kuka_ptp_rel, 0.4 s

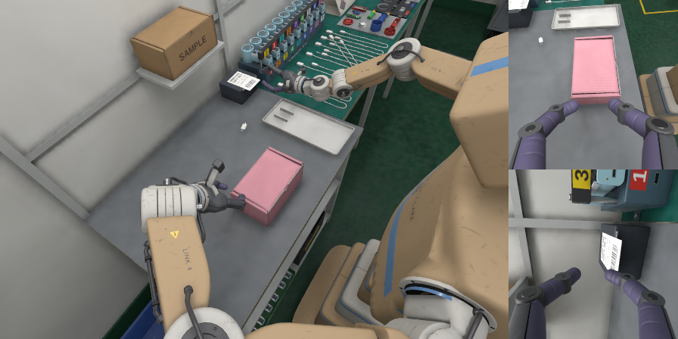R joints 80 37 -120 63 22 -28 -76, 719 -358 927, 98 1 -18, -18 0 -98, 30, tips 0 -24 146, 0 22 147. L joints 114 38 -107 85 -51 41 153, 472 152 1024, 2 -65 -76, -100 0 -3, 36, tips 0 27 146, 0 -26 147. Torso joints 455. Base. Camera 179 406 1644, 37 -45 -81, -82 -56 -7

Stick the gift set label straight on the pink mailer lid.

R: PTP_REL {A1 -8.39, A2 2.26, A3 17.99, A4 0.95, A5 -1.80, A6 3.06, A7 -13.15}
R: GRIP(29.9)
L: PTP_REL {A1 -12.18, A2 -0.55, A3 24.15, A4 -4.51, A5 -21.12, A6 -9.18, A7 -10.40}
L: GRIP(36.3)
SET_torso({t1 -38.3})
